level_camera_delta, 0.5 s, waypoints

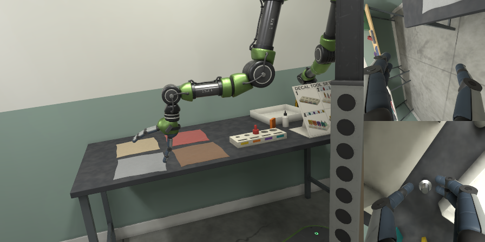R 788 470 1666, -15 97 -21, -82 0 58, 43, tips 0 -31 145, 12 30 147, -12 30 146. L -169 360 1023, -71 70 -5, 70 71 6, 126, tips 0 75 145, 12 -74 147, -12 -74 147. Base. Camera 1331, -3 25 97, 99 12 0

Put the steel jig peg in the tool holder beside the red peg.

R500515502501500500501t500499500i500500500m500500500 L500500500500500500500 B500500500
